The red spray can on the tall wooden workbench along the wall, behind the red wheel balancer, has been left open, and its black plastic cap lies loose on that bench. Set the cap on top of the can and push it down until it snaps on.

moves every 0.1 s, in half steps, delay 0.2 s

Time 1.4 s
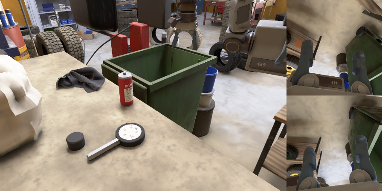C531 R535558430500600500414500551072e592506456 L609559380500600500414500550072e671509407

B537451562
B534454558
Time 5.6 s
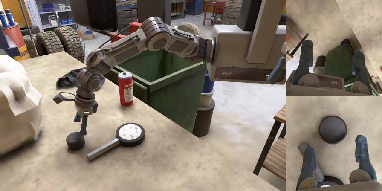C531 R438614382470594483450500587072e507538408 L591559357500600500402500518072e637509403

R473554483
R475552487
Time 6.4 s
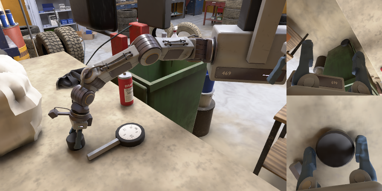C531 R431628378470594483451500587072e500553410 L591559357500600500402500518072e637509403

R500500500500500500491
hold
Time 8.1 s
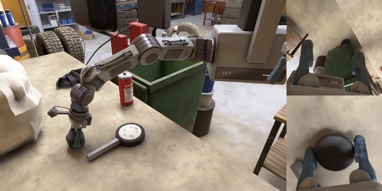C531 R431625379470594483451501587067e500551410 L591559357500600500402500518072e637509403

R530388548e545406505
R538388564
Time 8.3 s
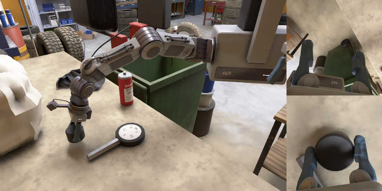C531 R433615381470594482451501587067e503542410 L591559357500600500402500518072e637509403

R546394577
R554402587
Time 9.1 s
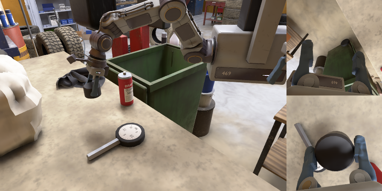C531 R450586409470594482451500587067e523515416 L591559357500600500402500518072e637509403

R573464615e549466520
R574474618501502498500e542472520
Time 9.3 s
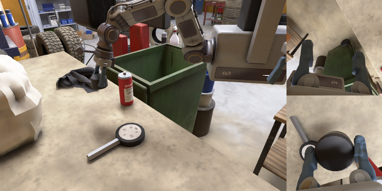C531 R455582418470594482451500587067e528511418 L591559357500600500402500518072e637509403

R573484615
R569496607
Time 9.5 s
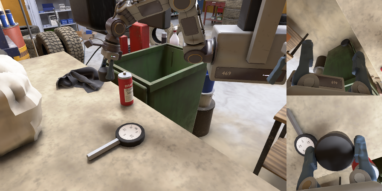C531 R461579427469594483451500587067e531509420 L591559357500600500402500518072e637509403

R561504594
R547510575
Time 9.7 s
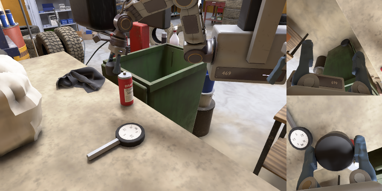C531 R467578436469594483452501588067e534507422 L591559357500600500402500518072e637509403

R534512556
R520510534
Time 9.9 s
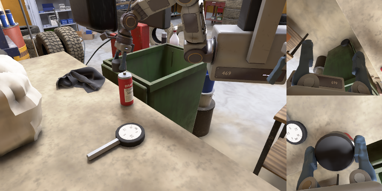C531 R471579443470594483452501588067e535506424 L591559357500600500402500518072e637509403

hold
R505502506
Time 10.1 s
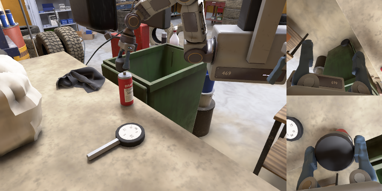C531 R473580446470594483452501588067e535506425 L591559357500600500402500518072e637509403

hold
hold
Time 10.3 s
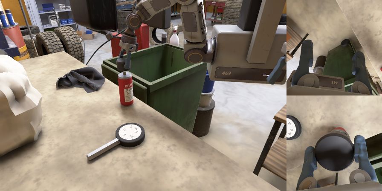C531 R474580447470594483452500588067e535505425 L591559357500600500402500518072e638509403

hold
hold
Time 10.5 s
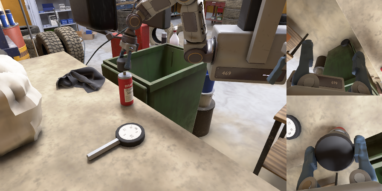C531 R474580447470594483452500588067e535505425 L591559357500600500402500518072e638509403

R497512500
R497524500
R497534500
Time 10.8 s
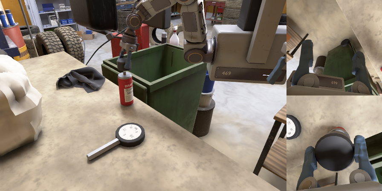C531 R474581447470594483452500588067e535505425 L591559357500600500402500518072e637509403

R499534502
R499530502502500501500
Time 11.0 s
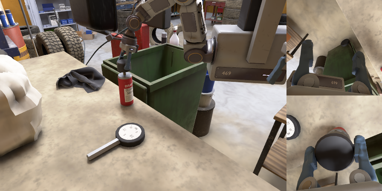C531 R474583447470594483452501588067e533506425 L591559357500600500402500518072e637509403

R500526500
R500520500
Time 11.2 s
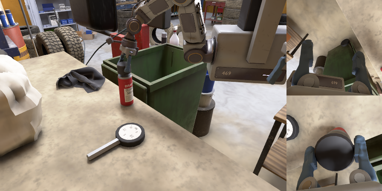C531 R474586448470594483452500588067e531507425 L591559357500600500402500518072e637509403

R503518500
R502514501
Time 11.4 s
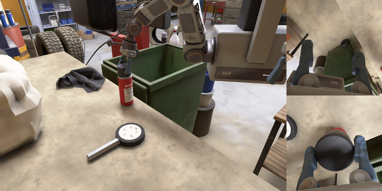C531 R474588447470594484452500588067e530507424 L591559357500600500402500518072e637509403

R503518500
R503520500
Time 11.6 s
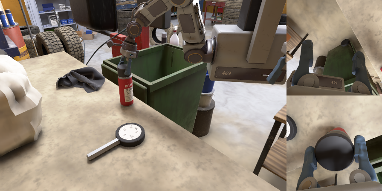C531 R474588448470594484452500588067e530507424 L590559357500600500402500518072e638509403

R503520500
hold
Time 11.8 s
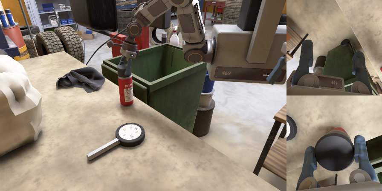C531 R474588448470594483452500588067e530507425 L590559357500600500402500518072e638509403

hold
hold
R501514498
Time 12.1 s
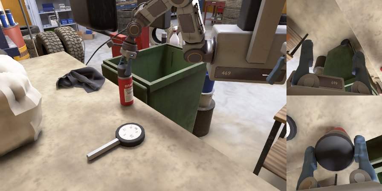C531 R474588448470594483452500588067e530507425 L590559357500600500402500518072e638509403

R501506498
R500502500
R500498500
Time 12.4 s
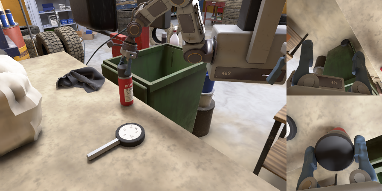C531 R474588448470594484452500588067e530507425 L590559357500600500402500518072e637509403

R500496500
hold
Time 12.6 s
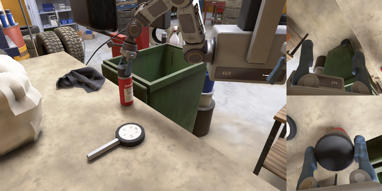C531 R474588448470594484452500588067e530507425 L591559357500600500402500518072e637509403

hold
hold
hold
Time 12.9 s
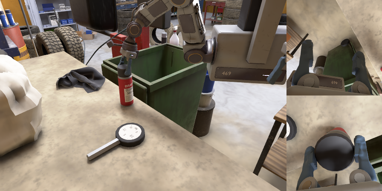C531 R474588448470594484452500588067e530507425 L591559357500600500402500518072e637509403

R498500499
R498502499500500500510
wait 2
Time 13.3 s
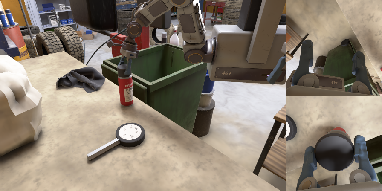C531 R474588447470594484452500588067e530507424 L591559357500600500402500518072e637509403

hold
R502498501
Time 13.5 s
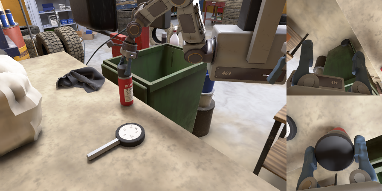C531 R473588447470594484452500588070e530507425 L591559357500600500402500518072e637509403

R502484501
R505466503
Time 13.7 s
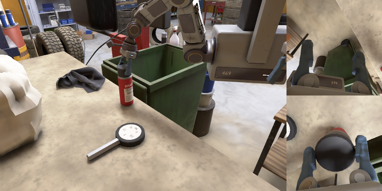C531 R473588447470594484452500588072e530507424 L591559357500600500402500518072e637509403

R508440506
R518416510e551484507
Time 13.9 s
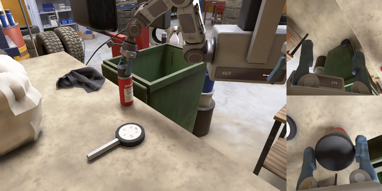C531 R474587448470594484452500588072e532507425 L591559357500600500402500518072e637509403

R528398515
R538390522
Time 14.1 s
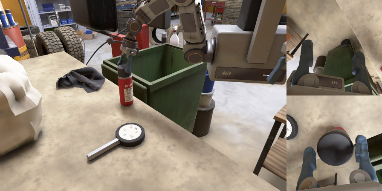C531 R474584448470594484452500588072e533506425 L591559357500600500402500518072e637509403

R539404520
R535426520
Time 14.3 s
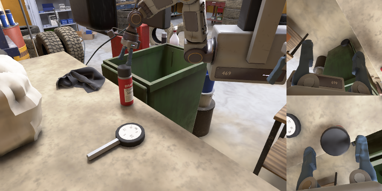C531 R477573449470594484452500588072e542504426 L591559357500600500402500518072e637509403

R522456513
R511478508
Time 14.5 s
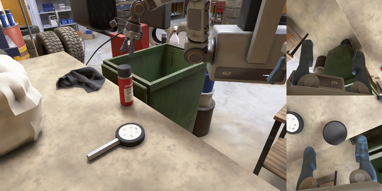C531 R479567451469594484452499588072e545503427 L591559357500600500402500518072e637509403

hold
hold
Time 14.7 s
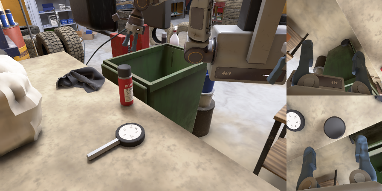C531 R482562452470594484452500588072e549502429 L591559357500600500402500518072e637509403

hold
hold
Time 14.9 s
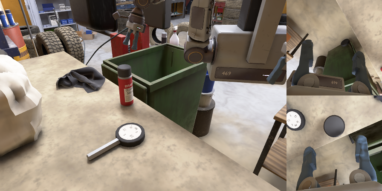C531 R482561452470594484452500588072e549502429 L591559357500600500402500518072e637509403

hold
hold
